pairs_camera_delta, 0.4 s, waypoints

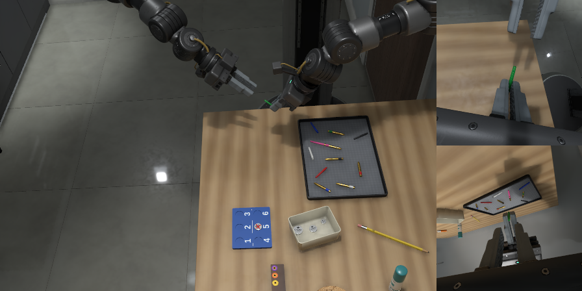R 88 -156 1357, 81 55 18, 36 -72 59, 19. L 160 -112 1365, -46 40 79, 37 -73 58, 5. Camera 1106, -10 -65 -75

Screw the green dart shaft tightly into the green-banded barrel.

R: position x=+10 y=+7 z=+3 rotation rx=-36.3 ry=-24.8 rz=-8.0 | L: position x=-12 y=-9 z=-2 rotation rx=+0.3 ry=-0.5 rz=+0.3 grip=-5
